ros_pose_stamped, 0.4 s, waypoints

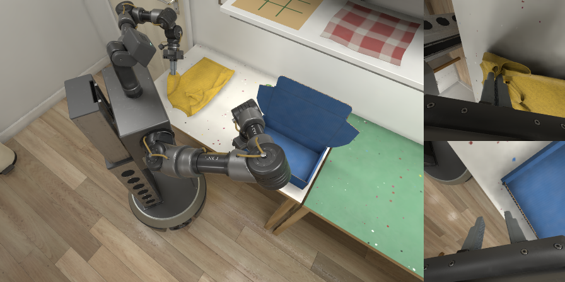R 401 -270 137, 0 0 -100, 98 17 0, 37. L 275 350 107, -31 -54 -78, 81 28 -51, 3. Base. Camera 84 -675 1060, 19 47 -86, 92 -39 -1
right_pose: {position: {x: 0.4005, y: -0.2699, z: 0.1366}, orientation: {x: -0.643, y: -0.766, z: 0.000, w: 0.001}}
right_gripper: {position: 0.0372}
left_pose: {position: {x: 0.2752, y: 0.3499, z: 0.1067}, orientation: {x: 0.504, y: 0.799, z: -0.329, w: 0.012}}
left_gripper: {position: 0.0030}
base: {forward: 0.0000, left: 0.0000, turn_left: 0.000}

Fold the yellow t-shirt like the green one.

right_pose: {position: {x: 0.4005, y: -0.2697, z: 0.1367}, orientation: {x: -0.643, y: -0.766, z: 0.000, w: 0.001}}
left_pose: {position: {x: 0.2946, y: 0.3128, z: 0.1199}, orientation: {x: 0.476, y: 0.830, z: -0.281, w: -0.070}}
left_gripper: {position: 0.0000}
base: {forward: 0.0000, left: 0.0000, turn_left: -0.001}
